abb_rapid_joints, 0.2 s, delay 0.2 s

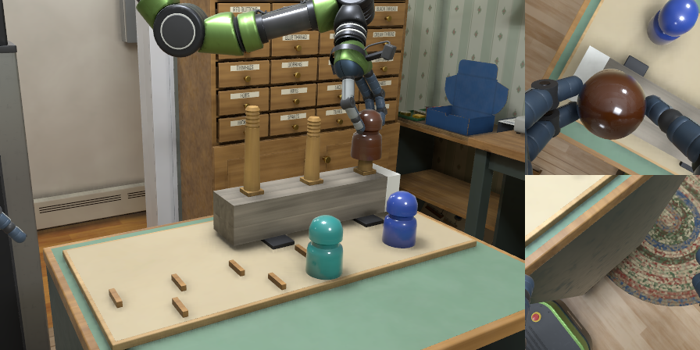R joints -11 4 91 48 -98 39, 516 -6 83, 39 43 -82, 80 -60 7, 126, tips 0 -75 146, 12 74 147, -12 74 147. L joints 57 31 75 46 -108 65, 492 663 193, 31 15 -94, 43 -91 0, 47, tips 0 33 145, 12 -32 147, -12 -32 146. Torso joints 770. Base. Camera 1310 -27 433, -83 47 -32, 49 87 2
T_ROB_R: MoveAbsJ [-10.6,4.1,90.5,48.2,-97.5,38.5], vmax, fine, tool0;
T_ROB_R: g_MoveTo 126.1;
T_ROB_R: Set_thumb [0.0,-74.8,145.6];
T_ROB_R: Set_index [11.5,73.6,146.7];
T_ROB_R: Set_middle [-11.5,73.6,146.7];
T_ROB_L: MoveAbsJ [56.6,30.6,75.3,45.7,-107.6,65.0], vmax, fine, tool0;
T_ROB_L: g_MoveTo 47.3;
T_ROB_L: Set_thumb [0.0,32.7,145.2];
T_ROB_L: Set_index [11.5,-31.9,146.8];
T_ROB_L: Set_middle [-11.5,-31.6,146.4];
Set_torso [769.8];
Set_base [0.0,0.0,0.0];

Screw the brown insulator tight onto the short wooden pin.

T_ROB_R: MoveAbsJ [-10.6,4.2,90.5,48.1,-97.5,38.6], vmax, fine, tool0;
T_ROB_L: MoveAbsJ [47.8,20.8,90.9,21.6,-73.6,120.7], vmax, fine, tool0;
T_ROB_L: g_MoveTo 58.6;
T_ROB_L: Set_thumb [0.0,38.5,145.2];
T_ROB_L: Set_index [11.5,-37.4,146.8];
T_ROB_L: Set_middle [-11.5,-37.2,146.4];
Set_base [0.1,-0.1,0.0];
